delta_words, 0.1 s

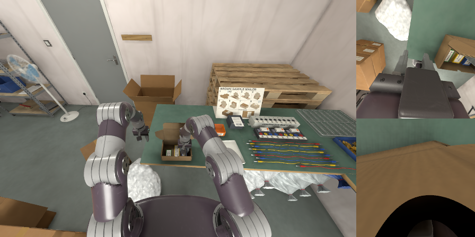R 47 811 470, 1 100 -1, 100 -1 0, 39. L -239 694 492, 0 100 1, 100 0 -1, 40. Base. Camera 838, 0 70 71, 100 0 0

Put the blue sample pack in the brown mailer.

R down 6 near 1 tipaway 0 close 3 L right 0 B500500500
